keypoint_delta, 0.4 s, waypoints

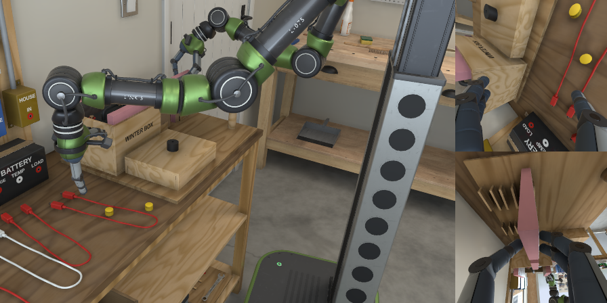R -127 471 1439, -25 82 -52, 90 0 -44, 24, tips 0 -21 146, 12 20 147, -12 20 146. L -295 524 898, 8 76 64, -10 64 -76, 126, tips 0 75 145, 12 -74 147, -12 -74 147. Base. Camera 642, 3 47 88, 100 -7 0

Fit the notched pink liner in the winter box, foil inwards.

R500500500520500491480500510t500507499i500493499m500495500 L500500500 B500500500
